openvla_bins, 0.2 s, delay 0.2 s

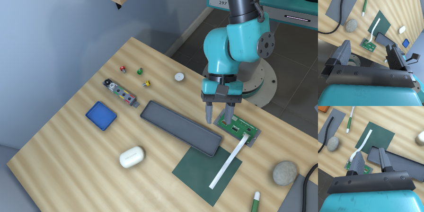R 161 32 532, 0 96 29, -99 -3 10, 39. L 347 25 353, -31 67 68, -94 -31 -13, 94. Camera 1394, -16 -40 -90

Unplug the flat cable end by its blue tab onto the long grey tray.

156 128 135 129 144 152 93 128 128 128 128 128 128 255
